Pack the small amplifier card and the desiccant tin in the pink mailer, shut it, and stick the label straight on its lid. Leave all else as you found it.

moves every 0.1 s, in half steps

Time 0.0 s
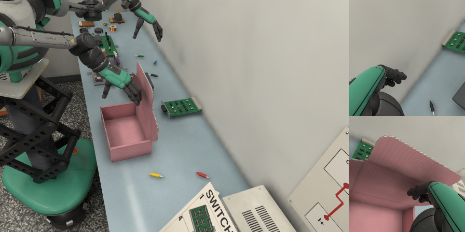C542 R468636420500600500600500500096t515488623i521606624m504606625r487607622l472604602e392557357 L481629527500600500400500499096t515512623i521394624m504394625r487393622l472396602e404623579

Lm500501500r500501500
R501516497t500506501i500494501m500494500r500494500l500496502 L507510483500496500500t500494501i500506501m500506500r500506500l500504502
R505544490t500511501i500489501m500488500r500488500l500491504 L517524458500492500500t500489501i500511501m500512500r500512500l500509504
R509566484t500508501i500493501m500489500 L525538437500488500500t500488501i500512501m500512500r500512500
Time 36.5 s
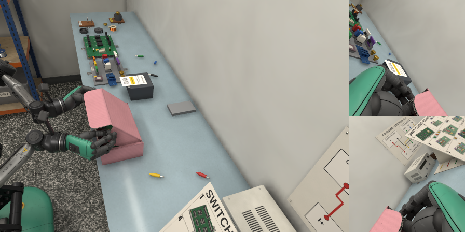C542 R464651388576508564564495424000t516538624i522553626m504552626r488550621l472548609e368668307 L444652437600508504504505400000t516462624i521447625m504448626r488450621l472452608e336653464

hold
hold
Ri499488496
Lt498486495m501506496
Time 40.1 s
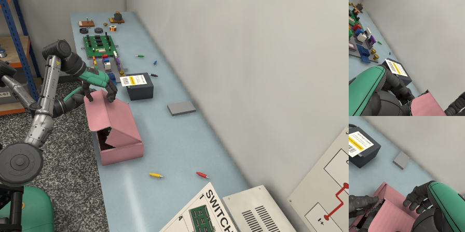C542 R448640423501600500593500537047t515516624i521577625m504578625r487578622l472580609e423626335 L445653437600507504504505400000t515463624i520448626m505449625r488450621l472452608e336653464

hold
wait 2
L501504502t499490497i500505498m500503499
Lt500498500i500501500m500501500r500501500e491506492
L499504503t500501500i500499500m500499500r500499500l500499500
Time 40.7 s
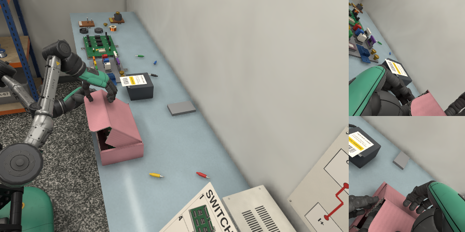C542 R448641423501600500593500537047t515516624i521577625m504578625r487578622l472580609e422626335 L445653437600508504504505400000t515463624i520448626m505448626r488450621l472452608e335654463

L494504502t500501500i500498500m500498500r500498500l500498500e483512489
L475502502499500504500t500501499i500498499m500498499r500497500l500497500e466516493
L456498507499502509500t500502499i500497500m500497500r500497500l500497500e448514501
L455498528499506522500t500505499i500491500m500491500r500492500l499493500
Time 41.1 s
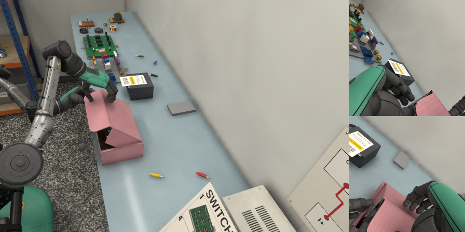C542 R448641423500600500593500537047t515516624i521577625m504578625r487578622l472580609e422626335 L440653437599511504503505400007t515468625i520446625m505446625r488447621l472449608e329656462

L466504550498512539500t500511499i500486500m500488500r500486501l499486501
L484506558500516549500t499517500i500485500m500484500r500482501l499481501
L495506554502520550500t500517500i500482500m500483500r499481501l500479501
L507504546507526552500t500516500i500482500m500482500r499481500l501479500e495440559
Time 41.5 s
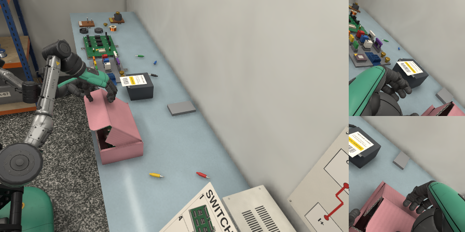C542 R448641423501600500593499537047t515516624i521577625m504578625r487578622l472580609e422626335 L435655447592540494492504400041t515483624i520428625m505428625r488428622l471428610e321648473

L516504541512532553500t500515500i500482500m500484500r500486500l501483499e508436554
L524504534514538554500t500509500m500488500r500488500l501489499e518438547
L531506529516544554500t500503500
L536504524518548547500l501499500
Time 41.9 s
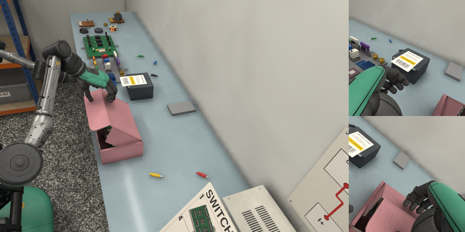C542 R448641423501600500593499537047t515516624i521577625m504578625r487578622l472580609e422626335 L439658454567571479465505406071t515497624i520410625m504411625r488411622l472410609e324636482

L539504521517550538500l500498499
L544504517517552530500
L548502515515554525500
L553502513512560517500
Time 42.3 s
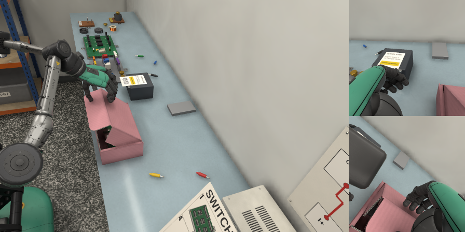C542 R448641423501600500593499537047t515516624i521577625m504578625r487578622l472580609e422626335 L447659458539587470433504425071t515496624i520410625m504410625r487410622l473411609e332629485

Rt500501500 L559502511511564513500
L561504505510566509500
L559508494508566506500
L557512482506564504500
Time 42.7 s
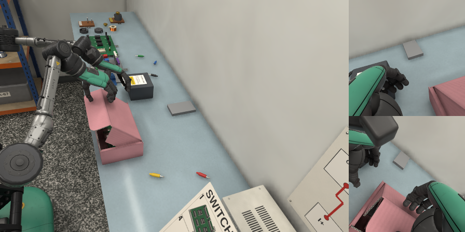C542 R448641423501600500593499537047t515516624i521577625m504578625r487578622l472580609e422626335 L458660459516591463407501462071t515496624i520410625m504410625r487410622l473411609e343626483

L555516475505562502500
Rt500501501 L550522468504560501500
L542526462504556501500
L522532459506544498500
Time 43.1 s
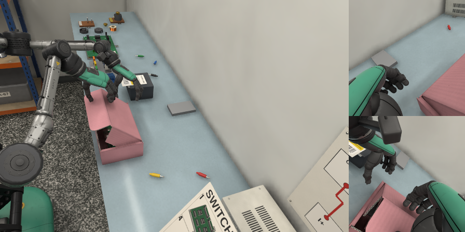C542 R448641423501600500593499537046t515516625i521577625m504578625r487578622l472580609e422626335 L467664453498593462400500503071t515496624i520410625m504410625r487410622l473411609e360624473

Rt500501500 L503534459508530497500
L493528475506514498500
hold
Rt500500499
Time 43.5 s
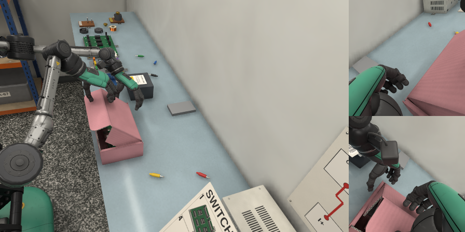C542 R448641423501600500593499537046t515517625i521577625m504578625r487578622l472580609e422626335 L467669448494594466401500517071t515496624i520410625m504410625r487410622l473411609e363626470

hold
hold
L492500501
L485502499e486498515
L482504498
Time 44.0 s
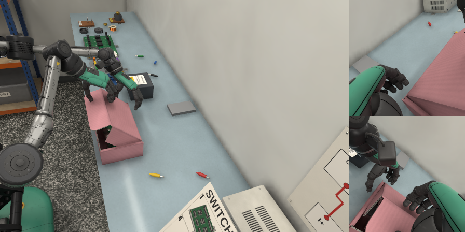C542 R448641423501600500593500537046t515516624i521577625m504578625r487578622l472580609e422626335 L466670448494594466401500517071t515496624i520410625m504410625r487410622l473411609e361626471

R500502500501500497500 L483502500
R504522501505500490500 L482502498
R507544502507500483500 L483502500
R512556504506500481500
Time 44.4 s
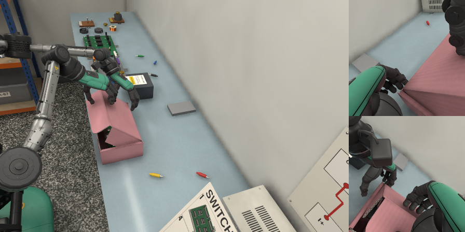C542 R449644423507600503593493537047t515515624i521578625m504578625r487578622l472580609e422629333 L463670447495594466401500517071t515496624i520410625m504410625r487410622l473411609e358627474

R515558506507502483500
R512556504507502483500t500503500i501500500
R502556499508500480500t500503500r500498500l500499500 Li501501500
R494552496509500476500t501510500i500497500m500498500r500494500l500494500 Li501502500
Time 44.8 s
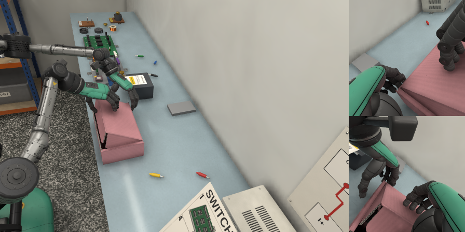C542 R451655424519598507591480536053t514510624i521578625m504579625r487578622l472580609e419634329 L462670447495594466401500517072t515496624i520408625m504410625r487410622l473411609e357627474

R489546493509500476500t501513499 Li501503500
R492532496506500485500 Li501504500
hold
Rt501512499 Li501505501
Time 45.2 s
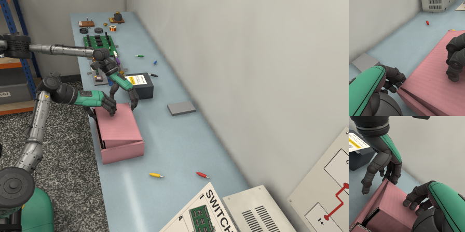C542 R449660424531594512588467535052t515511624i521577626m504579625r487574622l472574609e418638325 L462670447495594466401500517072t515496624i521408625m504410625r487410622l473411609e358627474

R504508499
Li501505501
Rt501506500i500499500m500499500r500499500
R502510499499502504500t499500500i500499500m500499500r500499500 Li501506500
R499510498496502512500t500499500i500501500m500501500r500501500l500501500e504494505
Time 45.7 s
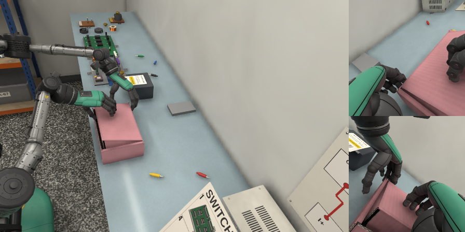C542 R449660424530595512588467535054t514509625i521577626m504579625r487574622l472574609e417638325 L462670447495594466401500517072t515496624i521409625m504410625r487410622l473411609e358627474

R496510495489502525500t500500499i500502500m500502500r500502500l500502500 Li501506500
R492510494486500534500t500501500i500503500m500503500r500503500l500503500
R490516495486500534500t500499500i500503500m500503500r500504500l500504500
R492518496490500527500t500493500i500511499m500509500r500512500l500513500
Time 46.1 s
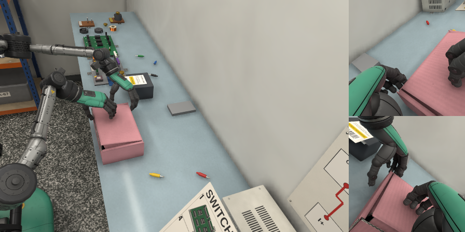C542 R447662423513599505592486536059t514508624i521581626m504582625r487577622l472578610e418637328 L462670447495594466401500517070t515496624i521412625m504410625r487410622l473411609e358627474

R495520498493500517500t501495500i500512499m500510500r500514500l501511500
R497520499t501497500i500511499
R500518500i500503500m500506501l500504499
R500512500i500498501 Li500502500
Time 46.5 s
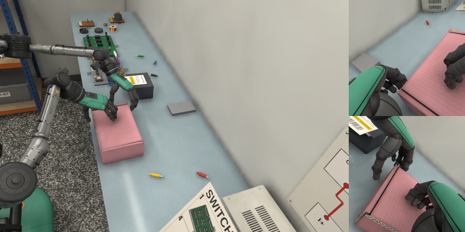C542 R447665423506600502593493537073t515503624i521593625m504588624r487590622l473589609e418637328 L462670447495594466401500517070t515496624i521412625m504410625r487410622l473411609e358627474

Rt500501500i500497501m500505502 Li500502501
Rm501506502 Li500502501
R502512499i500496500
Ri500496500m501506502 Li500501500
R501506497t500504500i500496500m500500502r500498500l500497500 L501496502t500496500i500499500m500503500r500502500l499501500
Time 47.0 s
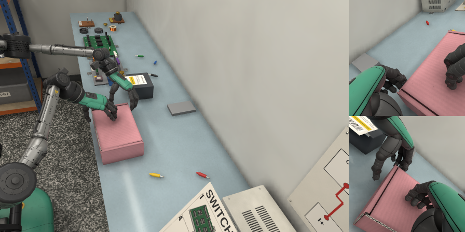C542 R446665422507600503593492536071t515504624i521591625m504588624r487591622l472591609e418637328 L462670447495594466401500517070t515496624i521411626m504410625r487410622l473411609e358627474

R502470487t500509500i500492500m500492501r500492500l500492500 L505468515t500490500i500498499m500508500r500507500l499506500
R505432473498496505500t500513500i500488500m500488500r500489500l500489500e520472485 L508436531502498499500t500488500m500512500r500511500l500509500
R521416461499484503500t500512500i500487500m500488499r500488500 L502428542506492494500t500497500i500501500m499500500r500504500l500500499
R537432453498470501500t500503500i500498500m500501500r500494500 L490444544510486486500t500492500i500507501m499500500r500503500l500499499
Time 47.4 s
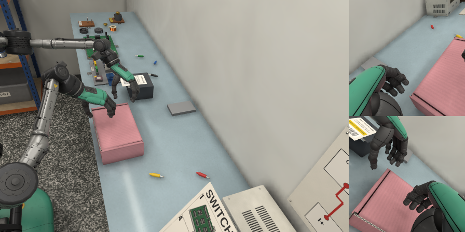C542 R448654418505600502591494540047t515516624i521578625m504577625r487579622l473579609e421633325 L463661453497595467401502515057t515486624i521410625m504419625r488419622l473419610e357623476

R552454448498456501500t500507499i500497500m500499500r500495500l500497500 L481466549514478478500t500498500i500506500m500504500r500504500l500502499
R562466447498450501500t500502500i500497500m500496500 L478478552518472473500t500497500i500509500m500505500l500504500
R567476448496446501500t500502500m500495500 L473484551520470472500i500508500m500505500
R567478448498446501500t500501500i500499500m499500500 L471484552519470470500t500494500i500501500m500501500
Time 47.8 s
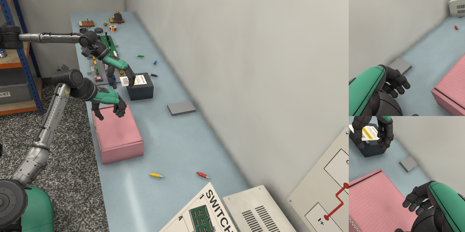C542 R460647408504600501573496568040t515520624i521574625m504575625r487575622l473576609e423628311 L460655463518596480402518498047t515483624i521420626m504422625r488422622l473420609e344623484

R566482446498446501500t500509499i500496500m500499500 L470486559522466467500t500500501i500501500m500501500
R566488446498446501500t500501500i500499500m500499500 L467488564526462464500t500501500i500502500
R566494446498444501500t500505500i500496500m500497500 L470492559524466466500t500503500
R567498448498444501500t500495501i500502500m500499500 L474500553519470470500
